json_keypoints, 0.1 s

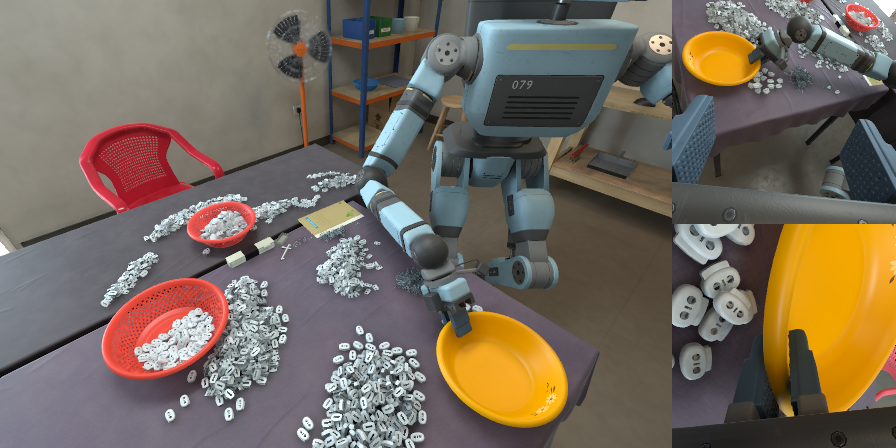R 719 -295 41, 56 39 -73, 60 41 68, 12. L 558 96 374, 24 -90 -35, -95 -30 10, 94. Camera 1162 -513 650, -79 -7 -61, -8 100 -1
{"right": {"points": [651.6, -342.3, 128.4, 709.1, -301.9, 29.9, 728.2, -288.9, 51.4]}, "left": {"points": [528.8, 204.0, 416.1, 503.9, 78.7, 379.6, 612.2, 112.4, 368.2]}}

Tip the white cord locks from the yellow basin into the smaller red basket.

{"right": {"points": [651.8, -342.3, 128.1, 705.5, -304.2, 25.4, 731.8, -286.3, 55.1]}, "left": {"points": [528.9, 204.2, 416.0, 504.0, 78.9, 379.6, 612.3, 112.6, 368.1]}}
